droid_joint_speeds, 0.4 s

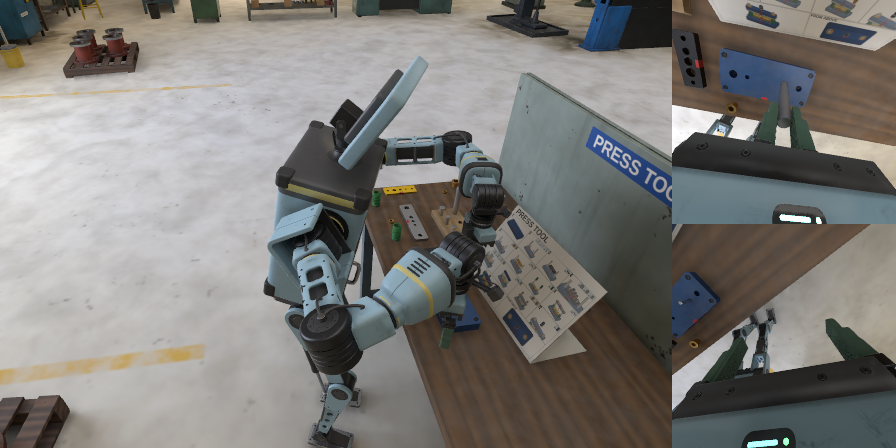R joints 131 73 -101 121 108 -101 50, 344 -350 317, 0 0 -100, 0 -100 0, 110. L joints 108 13 -90 93 97 -92 102, 426 1 242, 0 0 -100, 38 -93 0, 17. Torso joints 505. Base. Camera 250 -1042 1087, -18 78 -60, 97 23 0

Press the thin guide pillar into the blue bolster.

[0.00, 0.00, 0.00, 0.00, 0.00, 0.00, 0.00, 0.00, -0.20, -0.35, -0.15, -0.30, -0.18, 0.19, 0.04, 1.00, 0.000, 0.000, 0.000, 0.000]
